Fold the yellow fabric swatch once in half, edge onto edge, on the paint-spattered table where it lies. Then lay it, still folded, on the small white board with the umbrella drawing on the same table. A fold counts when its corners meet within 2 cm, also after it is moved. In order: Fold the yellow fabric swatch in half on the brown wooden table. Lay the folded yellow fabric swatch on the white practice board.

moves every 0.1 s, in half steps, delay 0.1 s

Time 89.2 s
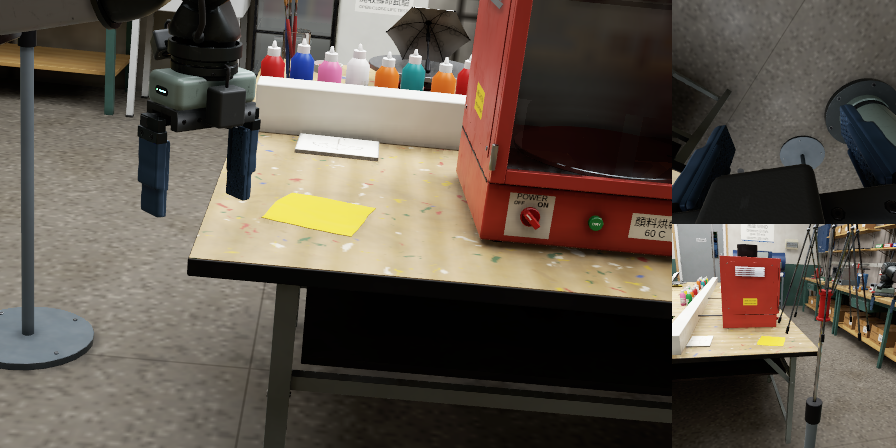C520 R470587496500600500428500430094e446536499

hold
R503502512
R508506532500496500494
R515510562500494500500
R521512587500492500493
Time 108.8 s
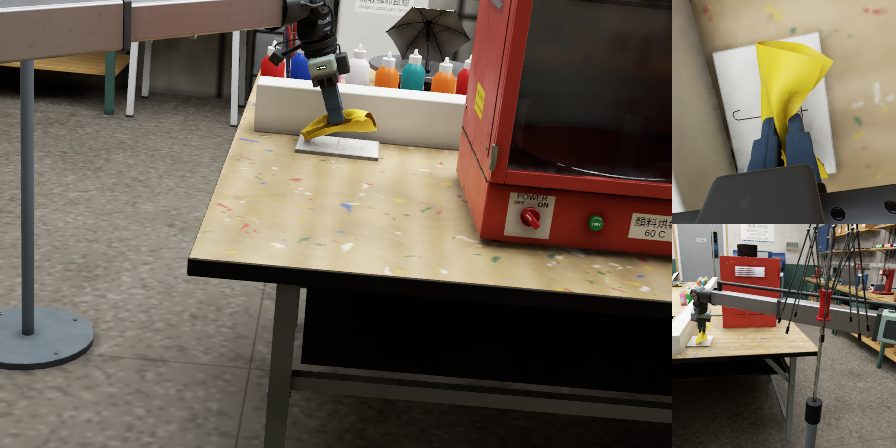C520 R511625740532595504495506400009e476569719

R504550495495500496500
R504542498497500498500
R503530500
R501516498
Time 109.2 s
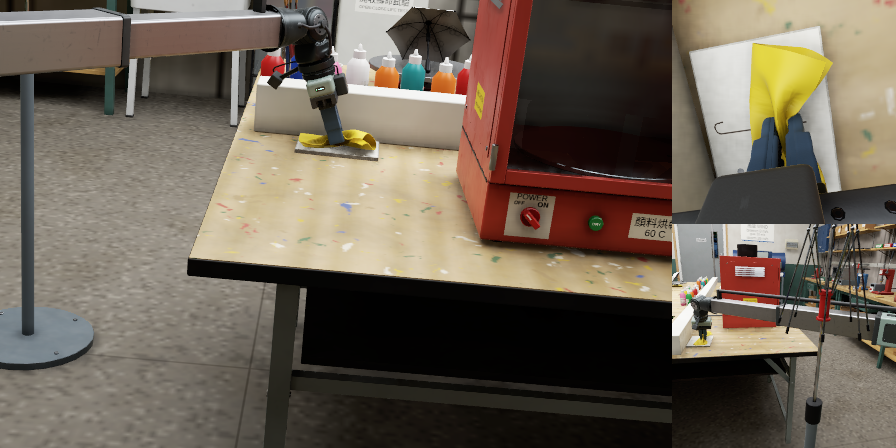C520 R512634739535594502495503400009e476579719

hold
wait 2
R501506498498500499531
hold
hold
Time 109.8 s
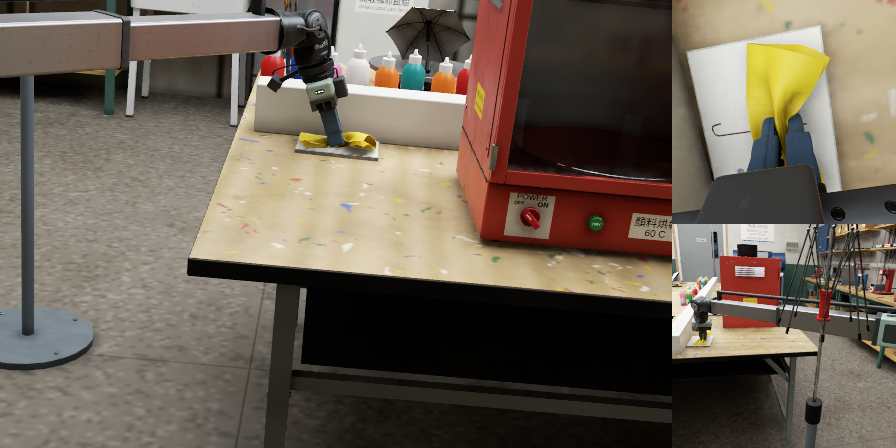C520 R512635739535593501495503400007e475580719

hold
hold
hold
hold
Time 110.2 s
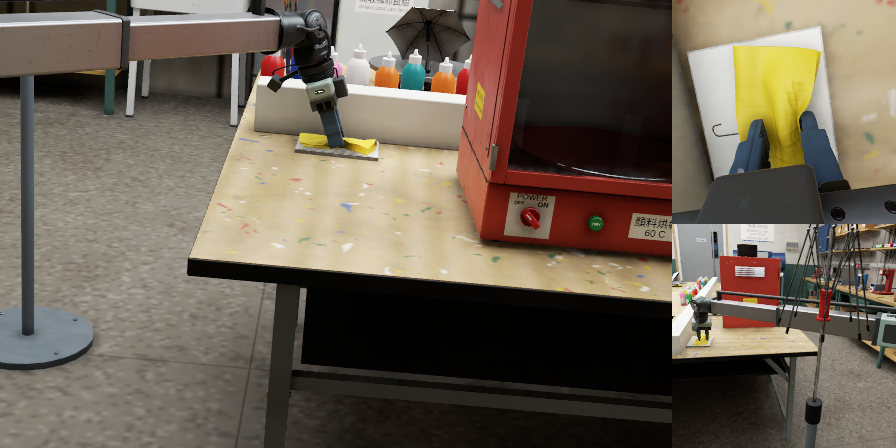C520 R512635739536593501495503400035e475580720

hold
R498504499
R498488499
R498470499502500501504
R494448498502500504500
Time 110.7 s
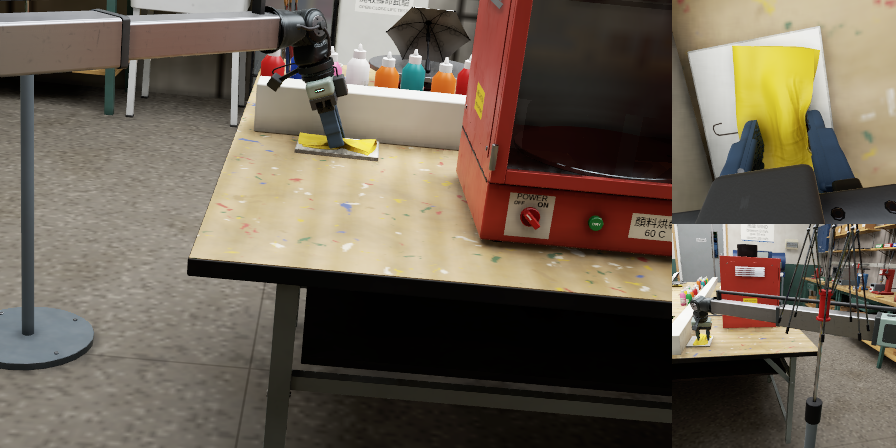C520 R512633739535593501495503400040e475580720

R488438496501500508525
R475430493501498518500
R465428490504498528540
R460428490504498531539
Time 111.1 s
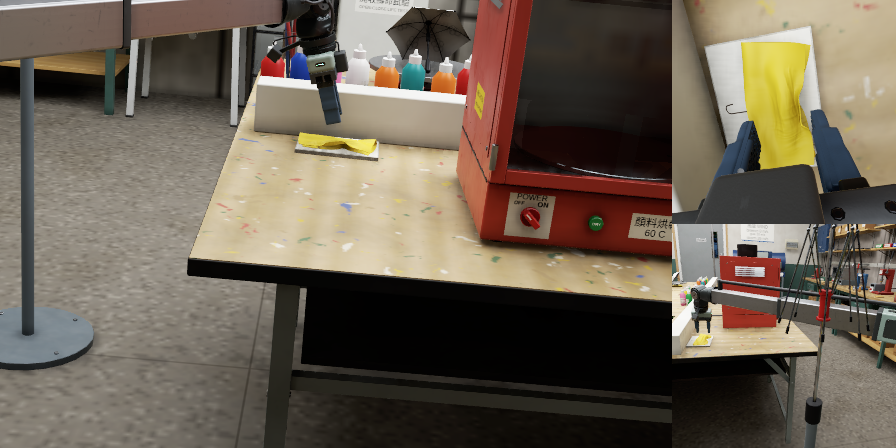C520 R508620738527596502496504400051e476568718

R460436490504498531539
R466448492502500527500
R478464493501500518500
R488484499501500508500
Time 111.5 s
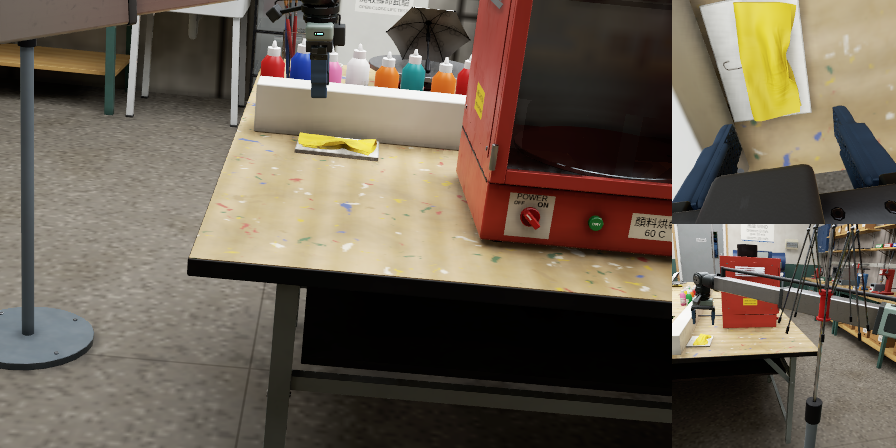C520 R501608736507600505495505400087e480554715

hold
R500500500
hold
hold
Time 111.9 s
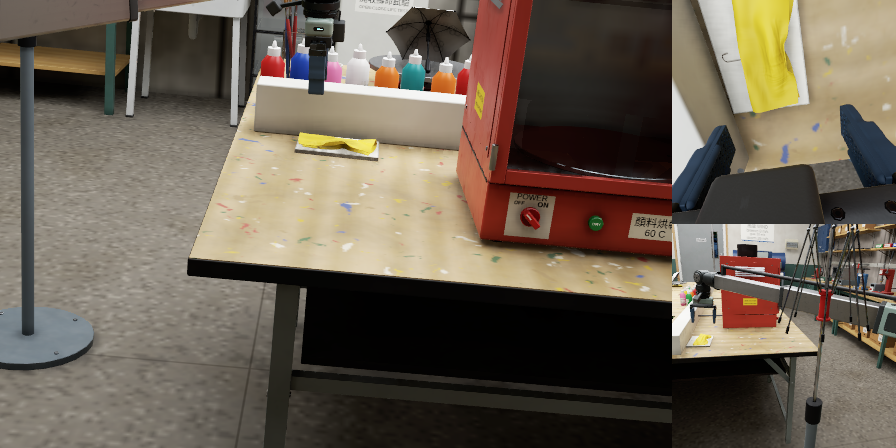C520 R500607736505600505495506400094e480552714

hold
hold
hold
hold
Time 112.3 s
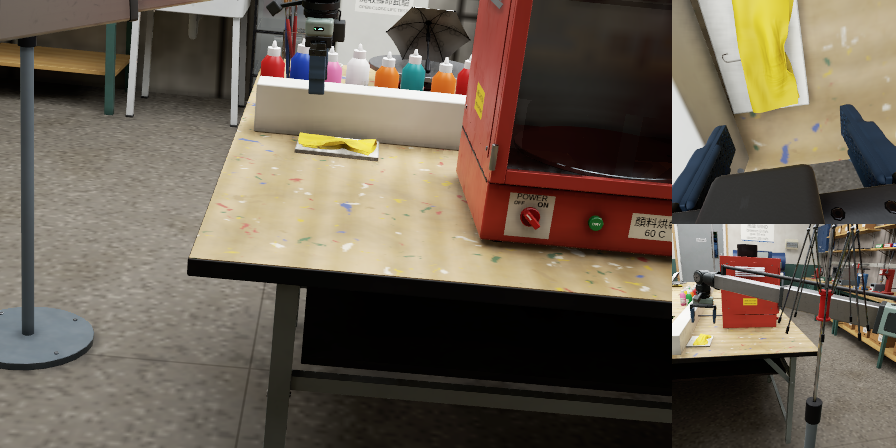C520 R500607736505600505495506400094e480551714

hold
hold
hold
hold
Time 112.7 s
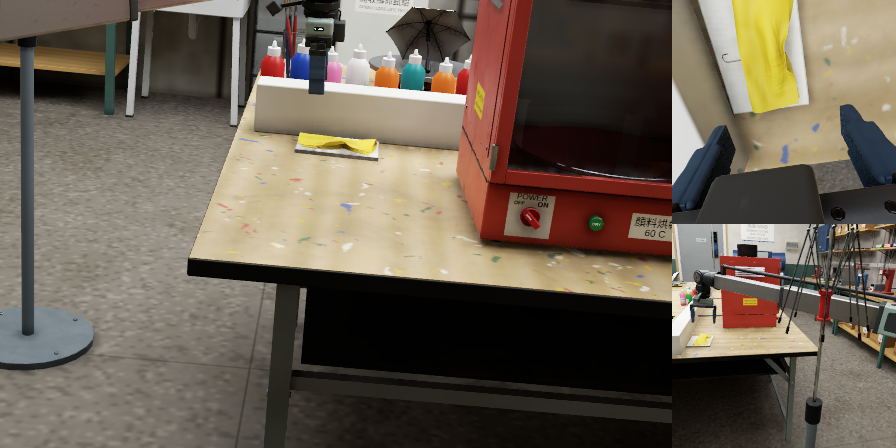C520 R500607736505600505495506400094e480551714

done
